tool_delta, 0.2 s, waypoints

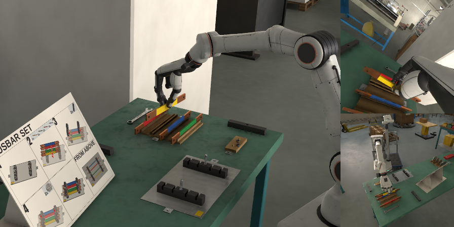R 20 800 1884, -5 100 4, -81 -6 58, 0, tips 21 56 176, 34 76 179, 9 77 178, -15 61 79, -31 59 73. Base. Camera 1772, 2 41 91, 100 -4 0

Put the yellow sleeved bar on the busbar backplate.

R514483498499498517500t502518494i497490496m499491496r500501500l501500500 B500500500
